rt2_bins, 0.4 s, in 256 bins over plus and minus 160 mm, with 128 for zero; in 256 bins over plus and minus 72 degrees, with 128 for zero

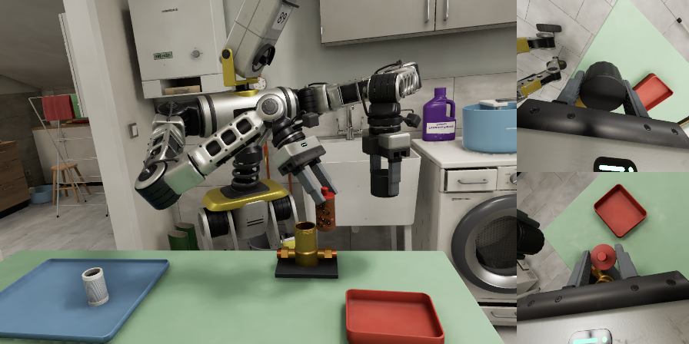R 493 -4 201, 52 27 -81, 46 -89 -1, 39. L 484 156 187, -1 0 -100, 99 -16 -1, 59. Base. Camera 1081 -359 443, -91 34 -26, 37 92 -9

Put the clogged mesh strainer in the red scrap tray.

0 197 137 116 128 128 122 192 128 128 128 128 128 128 143 128 128 128
